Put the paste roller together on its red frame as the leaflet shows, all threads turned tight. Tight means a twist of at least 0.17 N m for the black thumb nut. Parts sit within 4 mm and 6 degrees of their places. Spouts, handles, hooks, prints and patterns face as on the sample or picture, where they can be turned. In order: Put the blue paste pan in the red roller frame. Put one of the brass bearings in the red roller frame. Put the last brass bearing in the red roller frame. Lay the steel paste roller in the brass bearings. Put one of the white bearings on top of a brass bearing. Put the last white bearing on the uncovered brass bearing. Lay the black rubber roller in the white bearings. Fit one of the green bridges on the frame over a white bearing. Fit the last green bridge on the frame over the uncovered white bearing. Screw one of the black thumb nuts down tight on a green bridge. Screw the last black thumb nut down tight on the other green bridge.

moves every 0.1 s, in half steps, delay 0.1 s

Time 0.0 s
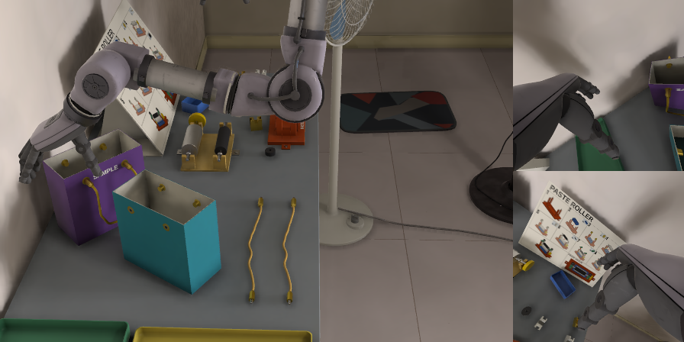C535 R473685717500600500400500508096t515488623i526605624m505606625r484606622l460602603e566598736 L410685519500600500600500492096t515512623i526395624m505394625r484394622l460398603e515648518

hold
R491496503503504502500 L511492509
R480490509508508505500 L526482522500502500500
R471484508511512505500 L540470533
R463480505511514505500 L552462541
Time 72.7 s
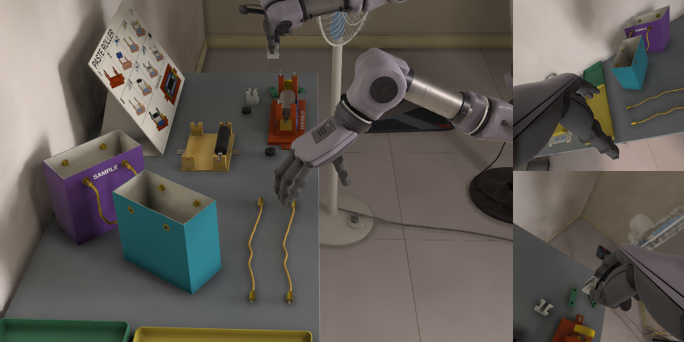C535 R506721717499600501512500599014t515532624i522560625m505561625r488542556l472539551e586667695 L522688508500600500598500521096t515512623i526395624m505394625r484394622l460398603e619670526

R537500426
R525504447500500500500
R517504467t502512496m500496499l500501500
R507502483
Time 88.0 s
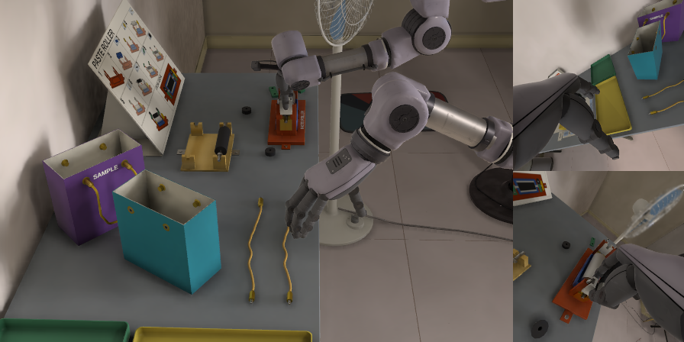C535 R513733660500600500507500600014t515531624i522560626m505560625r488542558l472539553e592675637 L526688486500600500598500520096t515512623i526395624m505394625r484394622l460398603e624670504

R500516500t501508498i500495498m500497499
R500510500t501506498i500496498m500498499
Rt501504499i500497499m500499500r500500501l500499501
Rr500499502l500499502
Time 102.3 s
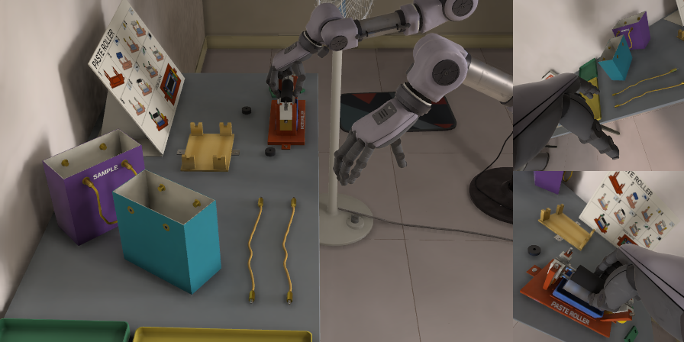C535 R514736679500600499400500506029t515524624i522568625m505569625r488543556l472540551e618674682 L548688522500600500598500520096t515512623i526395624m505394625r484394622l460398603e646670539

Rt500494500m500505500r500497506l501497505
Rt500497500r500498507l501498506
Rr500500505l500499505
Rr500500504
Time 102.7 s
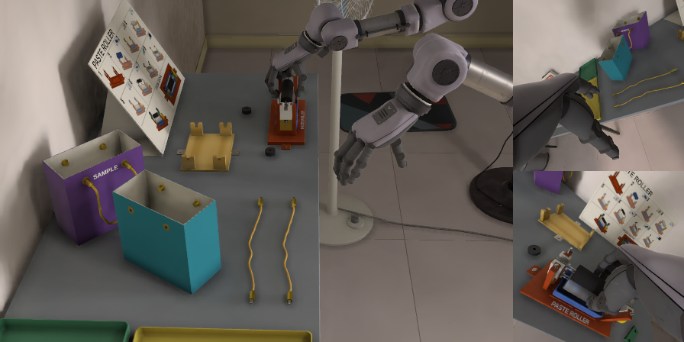C535 R514736679500600499400500506042t514518624i523575625m505575625r489540562l473538556e618674682 L548688522500600500598500520096t515512623i526395624m505394625r484394622l460398603e646670539

Rl500500502
hold
hold
R500484500
R500466500
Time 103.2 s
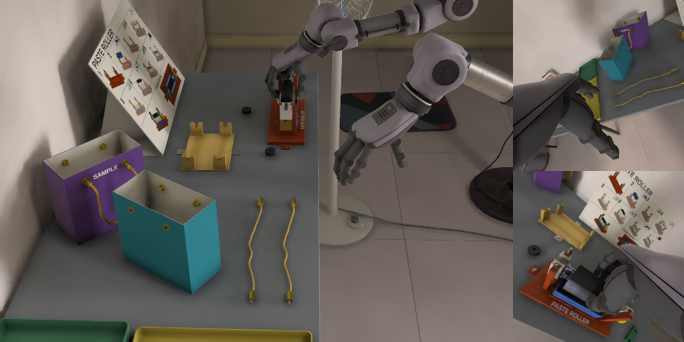C535 R514736679500600499400500506042t514518624i523575625m505575625r489540566l473538559e618674682 L548688522500600500598500520096t515512623i526395624m505394625r484394622l460398603e646670539

R500454500
R500450500
R500458500
R500472500
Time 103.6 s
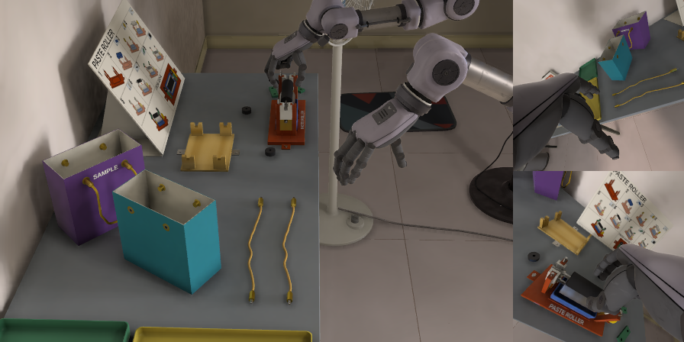C535 R514727679500600499400500506042t514518624i523575625m505575625r489540566l473538559e619674683 L548688522500600500598500520096t515512623i526395624m505394625r484394622l460398603e646670539

R500486500
hold
hold
hold
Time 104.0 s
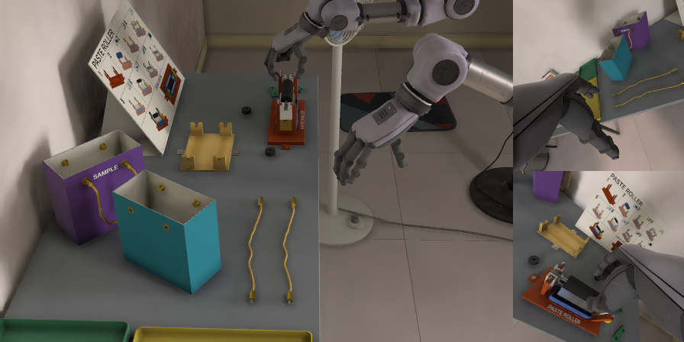C535 R514723679500600499400500506042t514518624i523575625m505575625r489540566l473538559e619674683 L548688522500600500598500520096t515512623i526395624m505394625r484394622l460398603e646670539

Ri500501500
Rt501493502i501509502m500490495
Rt501482502i502519502m500478480
Rt500475499i502523499m500471461
Rt500478497i502519497m500481457
Rm500492475
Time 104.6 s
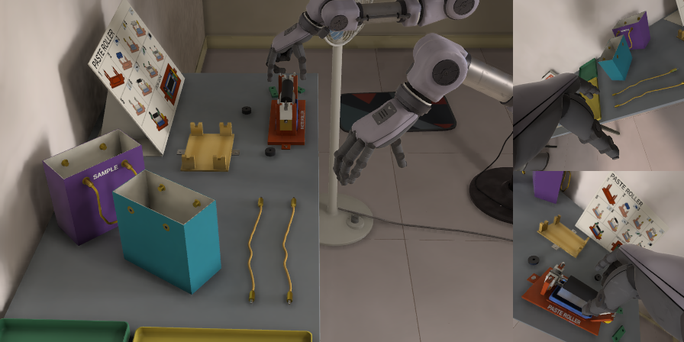C535 R514723679500600499400500506057t515501626i525594627m505551603r489540566l473538559e619674683 L548688522500600500598500520096t515512623i526395624m505394625r484394622l460398603e646670539

Rm500499489
Rm500500496
hold
R498500510t500503501i500497501
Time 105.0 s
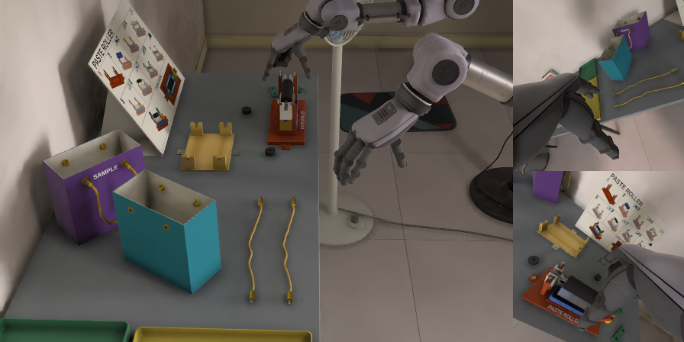C535 R514723679500600499400500506071t515488623i526605625m505543576r489540566l473538559e619674683 L548688522500600500598500520096t515512623i526395624m505394625r484394622l460398603e646670539

R494500529t500506501i499493501
R492500546t500509501i499490501
R491500553500498500500t500510500i499490500
R490500556t500510499i499491498
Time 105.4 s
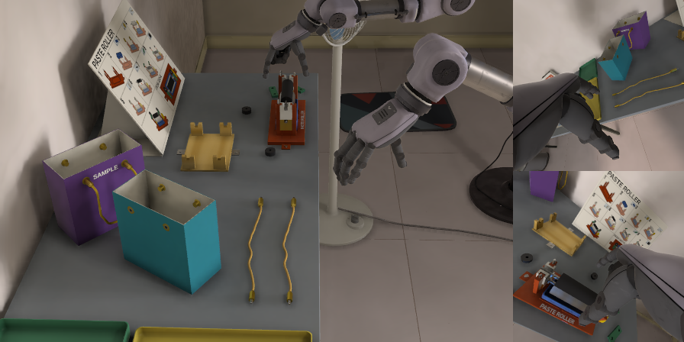C535 R513723684500600499400500506061t515494624i525597626m505544574r489540566l473538559e618673690 L548688522500600500598500520096t515512623i526395624m505394625r484394622l460398603e646670539

R489500557t500511493i499490493
R489500557501498502500t500511489i499490489
R490500556t500510486i499491487
R490500556t500510490i499491491
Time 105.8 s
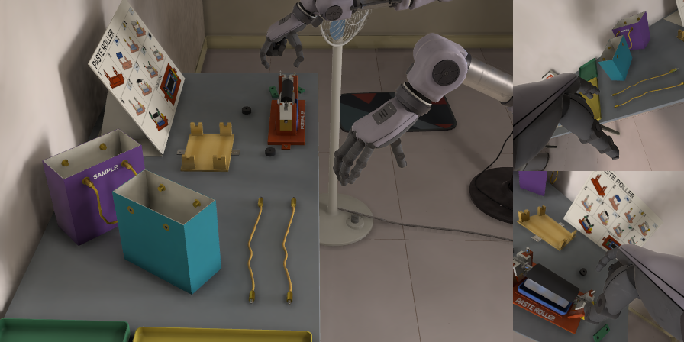C535 R510723697500600500400500505039t515509618i524583619m505544574r489540566l473538559e616669704 L548688522500600500598500520096t515512623i526395624m505394625r484394622l460398603e646670539

R490500556500498500500t500510495i499491495
R490504556t500505500i500501500
R489512555t501505499i500495499m500500499r500500499l500500499
R489522549500498500500t500500499i500498500m500499500r500500501l500500501
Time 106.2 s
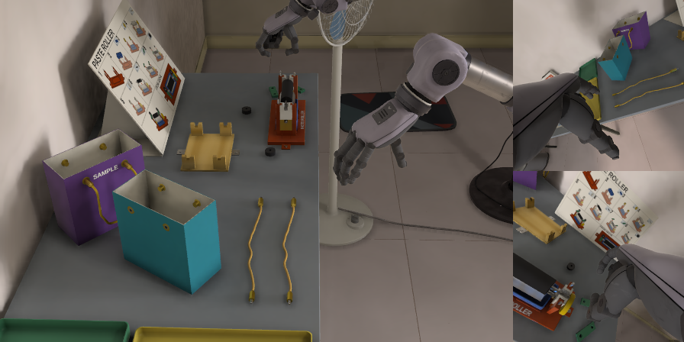C535 R508723709500600500400500503023t515521609i523573610m505544574r489540566l473538559e613663716 L548688522500600500598500520096t515512623i526395624m505394625r484394622l460398603e646670539

R491530545t500503499i499494499m500500501r500500501
R493538541t500503499i500496498m500500499r500500499l500500499
R493546532503498500500t500499500i500499500m500501500r500501500l500500499
R495552525t500500501r500501500
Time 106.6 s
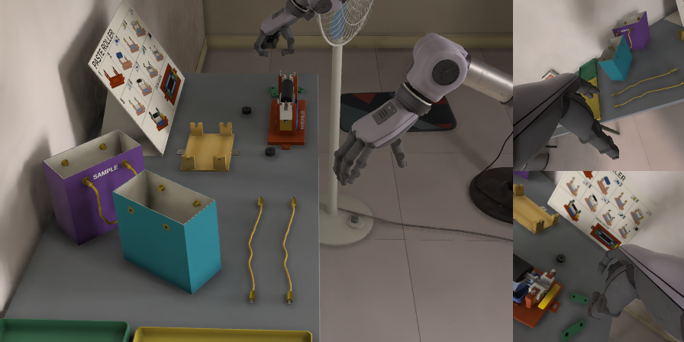C535 R506730719500600500400500502018t516523608i523569609m505543574r489540566l473538560e609661720 L548688522500600500598500520096t515512623i526395624m505394625r484394622l460398603e646670539

R496552522500498500500t500502499i500496499m500500499r500500499
R497546521t500500501i500499500m500499500r500499500l500500501
R496534517t500502500i500498500
R499526511t500500501i500502501m500500501r500500501
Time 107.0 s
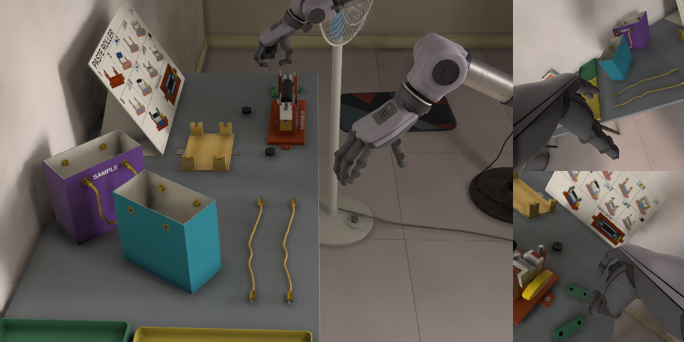C535 R505740725500600500400500501015t516525608i523566609m505544573r489540565l473537559e605663717 L548688522500600500598500520096t515512623i526395624m505394625r484394622l460398603e646670539

R500512506
R500504503
hold
hold
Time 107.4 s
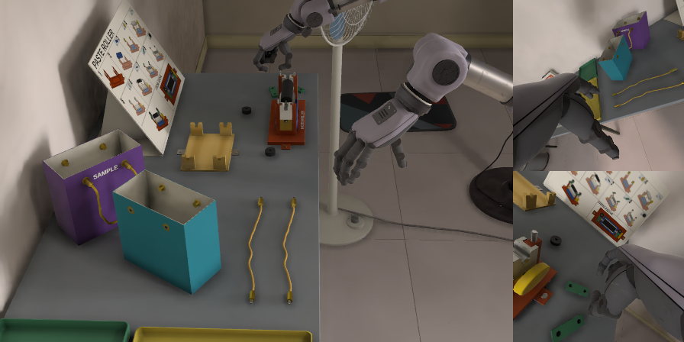C535 R505744726500600500400500501016t516525609i523568609m505543574r489540566l473538560e603664715 L548688522500600500598500520096t515512623i526395624m505394625r484394622l460398603e646670539

hold
R500514494
R501532489
R500546484
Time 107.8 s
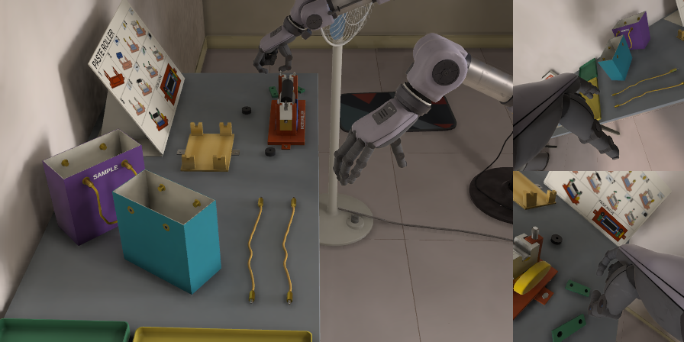C535 R505746726500600500400500501016t516525609i523568609m505543574r489540566l473538560e602664714 L548688522500600500598500520096t515512623i526395624m505394625r484394622l460398603e646670539

R500552484
R499548490501498502500
R500540494
R500532497
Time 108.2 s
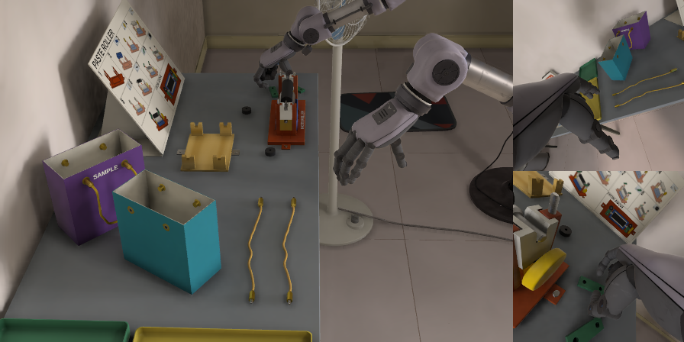C535 R505757723500600500400500500016t516525609i523568609m505543574r489540566l473538560e597667707 L548688521500600500598500520096t515512623i526395624m505394625r484394622l460398603e646670539

R499524498
R500514500
hold
hold
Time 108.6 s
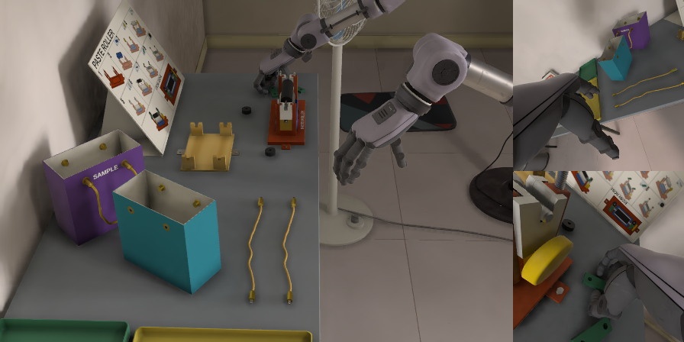C535 R505761723499600501400499500016t516525608i523568609m505543574r489540566l473538560e594668704 L548688522500600500598500520096t515512623i526395624m505394625r484394622l460398603e646670539

Rt500502500i500499500
Rt500505500i500495500
hold
Ri500496501
Ri500496501
Ri500496501
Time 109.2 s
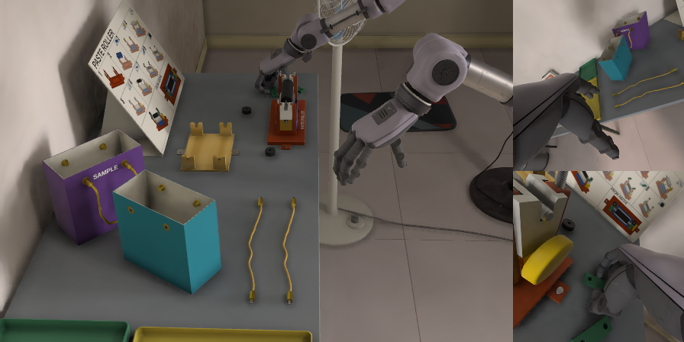C535 R505761723499600501400499500009t516529608i522563609m505543574r489540566l473538560e594668704 L548688522500600500598500520096t515512623i526395624m505394625r484394622l460398603e646670539

Rt500502500i500497500
Rt499500500
Rt500505498i499495497m500500498r500500498l500500498
Rt501509496i499490495m500500497r500500497
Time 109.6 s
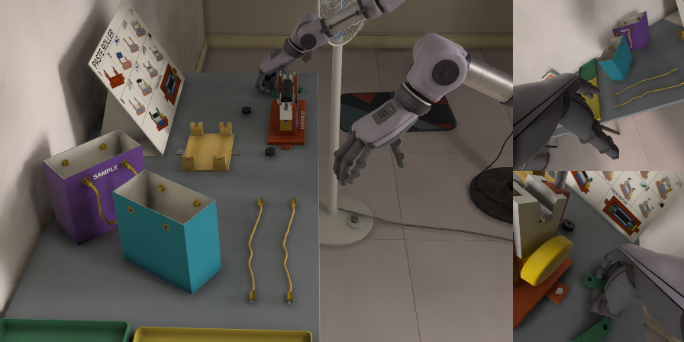C535 R504761723499600501400499500007t516530608i522561609m505543574r489540566l473538560e593668704 L548688522500600500598500520096t515512623i526395624m505394625r484394622l460398603e646670539

Rt501511496i499489495m500500497r500500497l500500497
Rt502512496i499489495m500500497r500500497
Rm500500497r500500497l500500498
Ri499489494m500500497r500500497l500500498
